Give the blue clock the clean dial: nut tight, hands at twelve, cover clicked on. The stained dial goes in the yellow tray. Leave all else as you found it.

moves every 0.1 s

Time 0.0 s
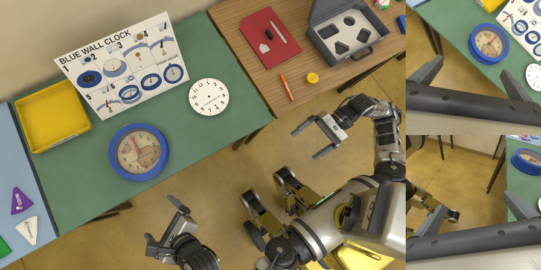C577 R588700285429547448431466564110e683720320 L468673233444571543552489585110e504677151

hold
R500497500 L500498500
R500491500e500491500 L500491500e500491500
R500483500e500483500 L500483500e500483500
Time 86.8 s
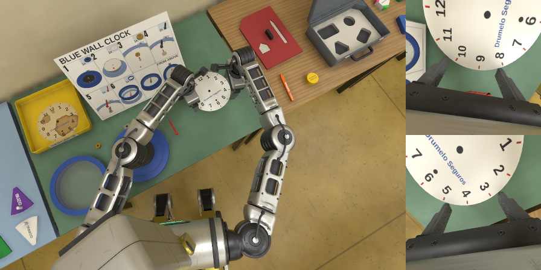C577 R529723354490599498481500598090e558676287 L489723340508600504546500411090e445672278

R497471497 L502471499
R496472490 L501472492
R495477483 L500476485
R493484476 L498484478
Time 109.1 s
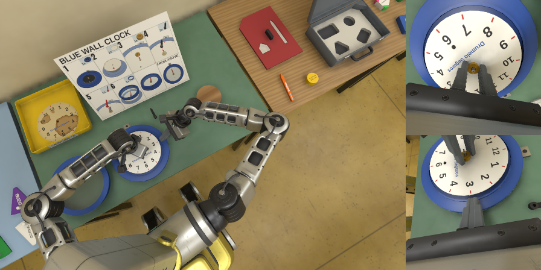C577 R458735302438570464449499586000e560687300 L435734289500600500409500542021e383677240

hold
L500501501500500501510
L500501501500500501509
L500500500
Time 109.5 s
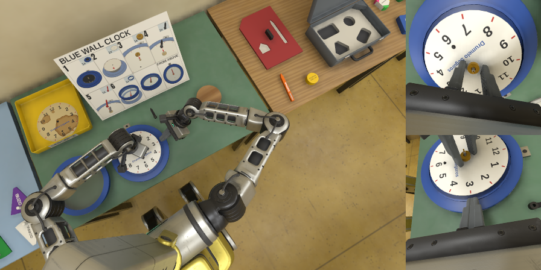C577 R458735302438570464449499586000e560687300 L435734289499600500409499542030e383677240

hold
L500500500500496500500
L500501501500477499500e499504499
L500501501500456499500
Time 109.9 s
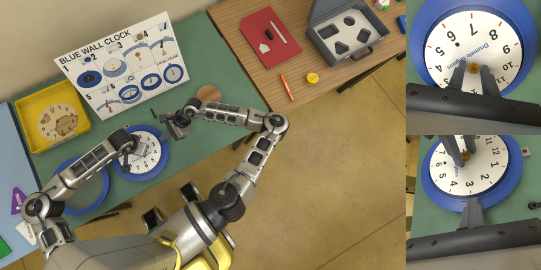C577 R458735302438570464449499586000e560687300 L436734289500600501402500519030e383677240

L499500501500447500500
L500500500500446500500
L500500500500446500500
L499500501500445500500
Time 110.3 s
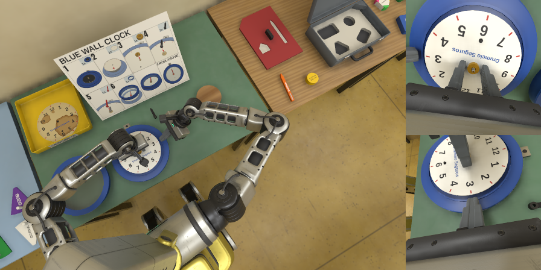C577 R458735302438570464449499586000e560688300 L435733289500600501420500440030e383678239

L500501501500445500500
L500501500500446500500e501507500
L500500500500446499500
L500500500500446499500
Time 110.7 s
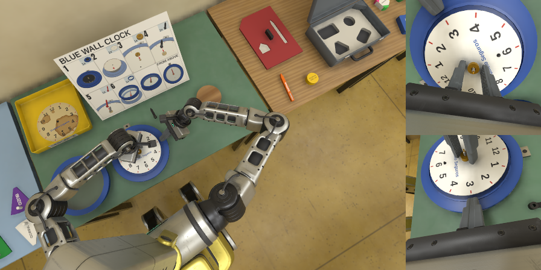C577 R458735302438570464449499586000e560688300 L435733289500600500491500400030e383680239

L500500501500446500500
L500501501500446500500
L500501500500445500500
L500500500500445500500
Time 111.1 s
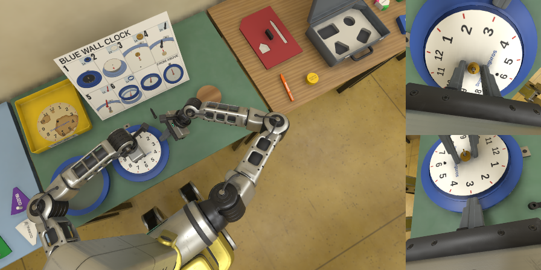C577 R458735302438570464449499586000e560688300 L435734289500600500567500426030e384682239

L500500501500446500500
L500500501500446500500
L500500500500446500500
L500501500500446500500
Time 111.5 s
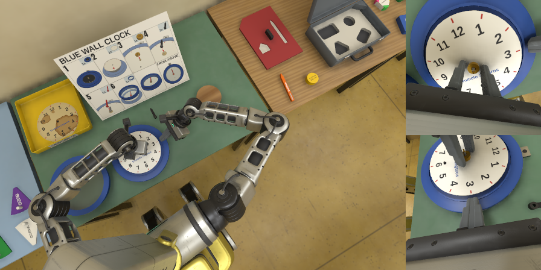C577 R458735302438570464449499586000e560688300 L435733289500600500600500500030e384683239

L500501500500445500500
L500500501500445500500e503510500
L500500501500446500500
L500501500500446500500
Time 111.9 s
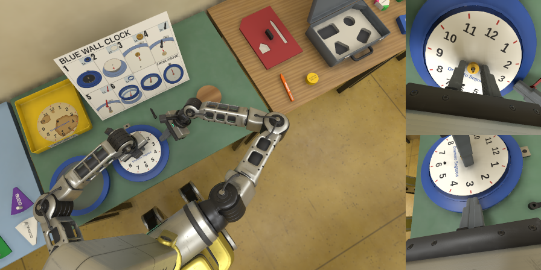C577 R458735302438570464449499586000e560687300 L435733289500600500567500574030e385687239

L500500500500446500500
L500500501500446500500
L500500501500446500500
L500501500500449500500
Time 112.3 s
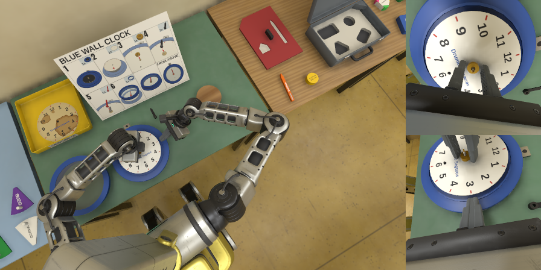C577 R458735302438570464449499586000e560687300 L435733289500600500492500600030e385689239

L500501500500468500500
hold
hold
hold
L500500501500500500470
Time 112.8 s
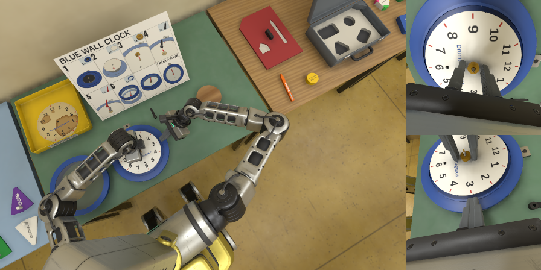C577 R458735302438570464449499586000e560687300 L435733289500600501473499596030e386691239

hold
hold
hold
L500501500500513500500
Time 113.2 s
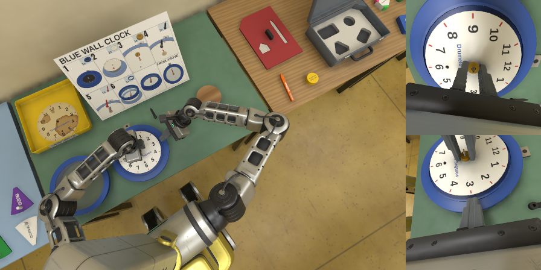C577 R458735302438570464449499586000e560687300 L435733289500600501476499597021e386691239

L500501500500535500500
L500501500500549500500
L499501501500553500500
L499501501500554500500
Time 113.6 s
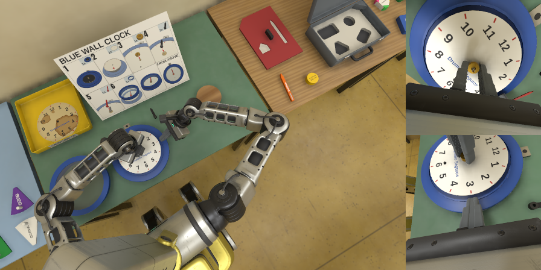C577 R458735302438570464449499586000e560687300 L435733289500600501538499593021e385688239

L499501501500555501500
L500501501500555501500
L500501501500554501500
L500501501500554500500
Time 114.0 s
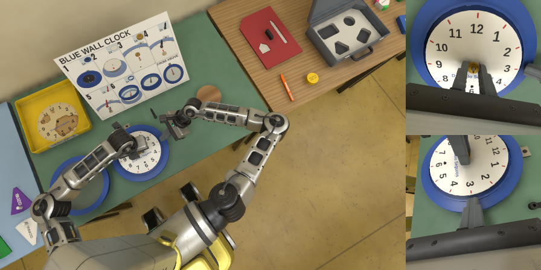C577 R458735302438570464449499586000e560687300 L435733289500600501597500525021e384685239

L500501501500554500500
L500501501500554500500
L500501501500555500500
L500501501500555501500
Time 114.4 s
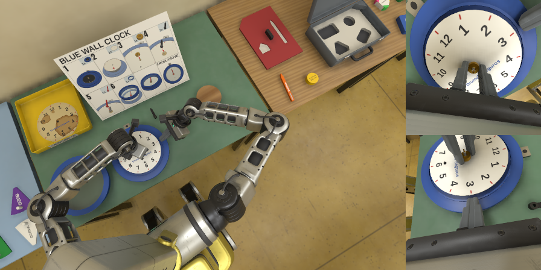C577 R458735302438570464449499586000e560687300 L435733289500600500583500445021e383682239

L500501501500554501500
L500501501500554500500
L500501501500555500500
L500501501500555500500
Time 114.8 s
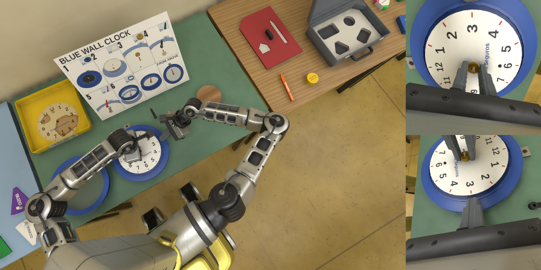C577 R458735302438570464449499586000e560687300 L435733289500600500525500403021e383680239

L500501501500554500500
L500501501500554500500
L500501501500555500500
L500501500500555500500
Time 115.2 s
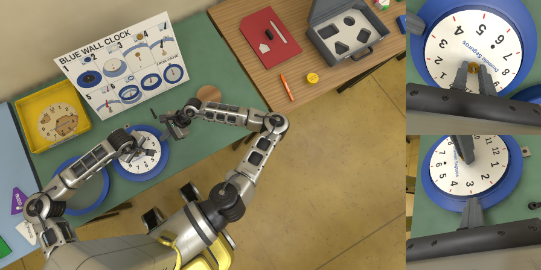C577 R458735302438570464449499586000e560687300 L435733289500600500437500422021e383679239

L500501500500554501500
L500501500500554501500
L500501500499555500500
L500501500499555500500
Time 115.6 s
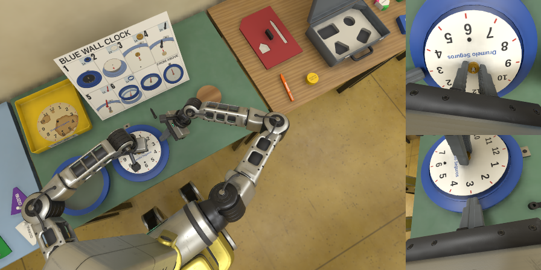C577 R458735302438570464449499586000e560687300 L435733289500600500400500495021e383678239

L500501500500554501500
L500501500500542501500
L500501500499520500500
hold
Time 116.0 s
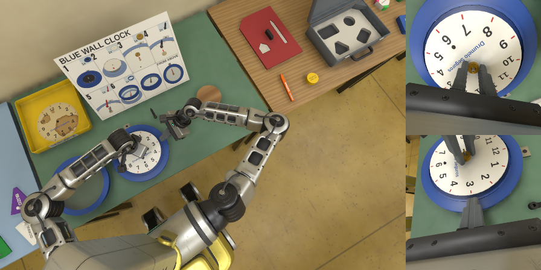C577 R458735302438570464449499586000e560687300 L435734289500600500409500542021e383677240

hold
L500501500500500500510
hold
hold
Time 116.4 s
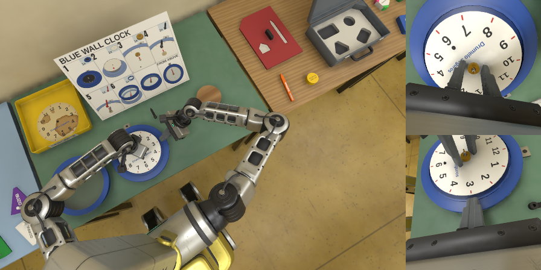C577 R458735302438570464449499586000e560687300 L435734289500600500409500542031e383677240

hold
L500500501500496500500
L500500501500477500500
L500500501500456500500
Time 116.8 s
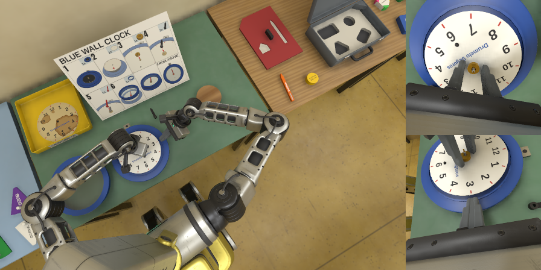C577 R458735302438570464449499586000e560687300 L435734289500600500402500519031e383677240

L500500501500447500500e501507500
L500500501500446500500
L499501500500446500500
L500501500500446500500
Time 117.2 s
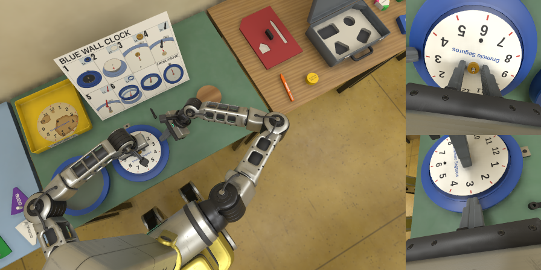C577 R458735302438570464449499586000e560687300 L435734289500600500420500440031e383679239

L500500500500445500500
L500500501500445500500
L500500501500446500500
L500500501500446500500
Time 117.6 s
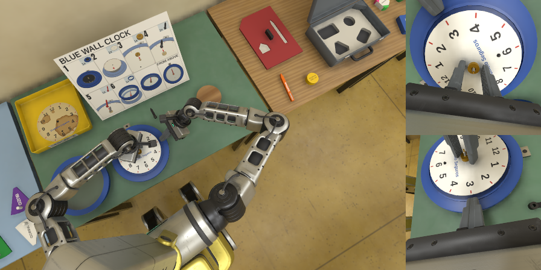C577 R458735302438570464449499586000e560687300 L435733289500600500490500400031e384680240

L500500500501446500500
L500501500501446500500
L500501500500445499500
L500500501500445499500
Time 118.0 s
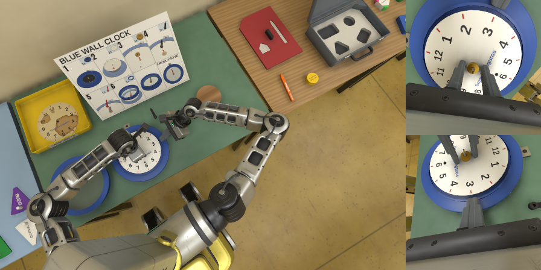C577 R458735302438570464449499586000e560687300 L436733289500600500567500426031e384682239

L499500501500446500500
L500500501500446500500
L500501500500446500500
L500501500500446500500
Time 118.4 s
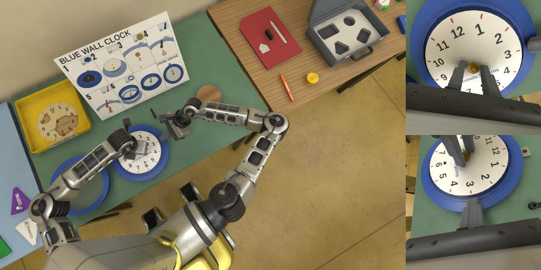C577 R458735302438570464449499586000e560687300 L435734289500600501600500500031e384683239

L500500500500446500500
L500500501500445500500
L500500501500445500500
L500501500500446500500
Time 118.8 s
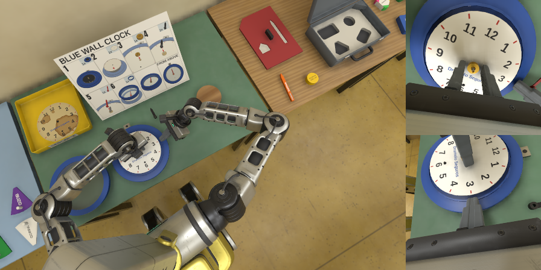C577 R458735302438570464449499586000e560687300 L435733289500600501575500567031e384685239

L500501500500446500500
L500500501500446500500e503509500
L500500501500446500500
L500501500500449499500
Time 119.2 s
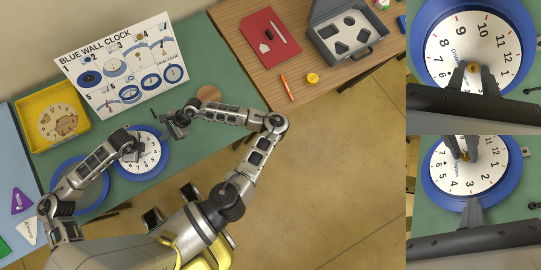C577 R458735302438570464449499586000e560687300 L435733289500600501502500600031e385689239

L499500500500468500500
hold
L500500501500499500500
hold
L500501501500500500469
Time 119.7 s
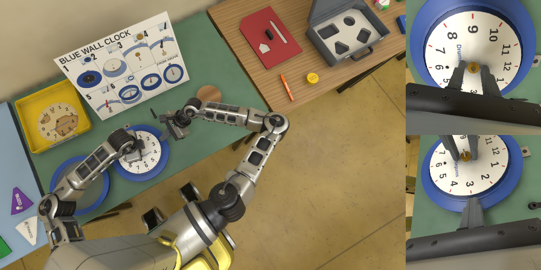C577 R458735302438570464449499586000e560687300 L435733289500600501474499596031e385690239

hold
hold
hold
L500500500500504500500
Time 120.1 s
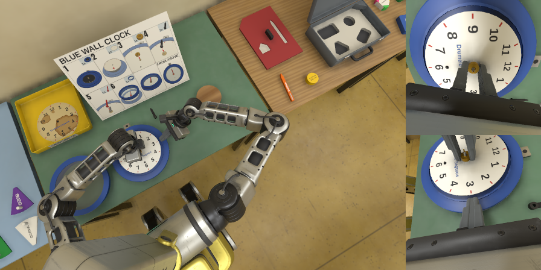C577 R458735302438570464449499586000e560687300 L435733289500600501473499596020e385690239

L500500500500523500500
L500500500500544500500
L500500500500553500500
L500500500499554500500
